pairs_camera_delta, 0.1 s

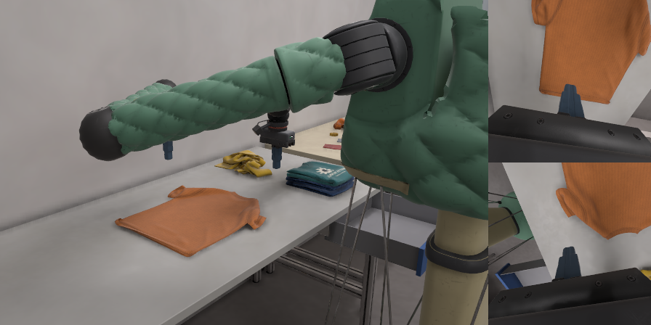R 109 8 1548, 0 95 31, -77 -20 61, 0. L -251 -23 1529, 0 95 30, 77 19 -61, 0. Base. Camera 1473, 0 -95 -31

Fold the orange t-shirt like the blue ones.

R: position x=-7 y=+15 z=-2 rotation rx=+0.0 ry=+0.0 rz=+0.1 grip=+1 | L: position x=-6 y=+0 z=+44 rotation rx=+0.3 ry=-0.1 rz=+0.3 | base forward=+0 left=+0 turn_left=+0.0
